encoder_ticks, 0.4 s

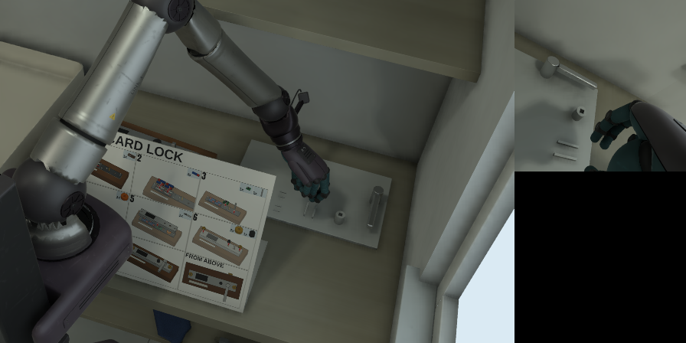R joints 8 52 -19 93 141 -34 -72, 510 -296 891, 0 0 -100, -10 -100 0, 28, tips 15 25 124, 24 68 125, 6 68 125, -10 41 66, -22 39 60. Torso joints 737. Base. Camera -408 -542 1938, 63 26 -73, 46 -88 9
2144,2638,1829,3101,3654,1662,1230,28,15,25,124,24,68,125,6,68,125,-10,41,66,-22,39,60,737,0,0,2048

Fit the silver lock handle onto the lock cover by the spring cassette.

2320,2743,1930,2853,3632,1657,1016,28,15,25,124,24,68,125,6,68,125,-10,41,66,-21,39,60,737,0,0,2048
